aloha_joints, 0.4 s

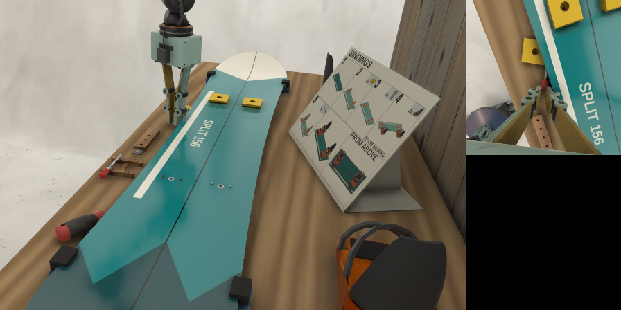R joints 66 45 91 0 45 -39, 379 -770 -1, -1 1 -100, -45 -89 0, 12. Torso joints 20. Base. Camera -760 -1088 483, 88 11 -46, 15 -99 7
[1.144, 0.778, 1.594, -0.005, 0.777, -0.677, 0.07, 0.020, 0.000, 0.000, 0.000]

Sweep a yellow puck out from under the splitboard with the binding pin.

[1.130, 0.763, 1.634, 0.005, 0.743, -0.740, 0.00, 0.020, 0.000, 0.000, 0.000]
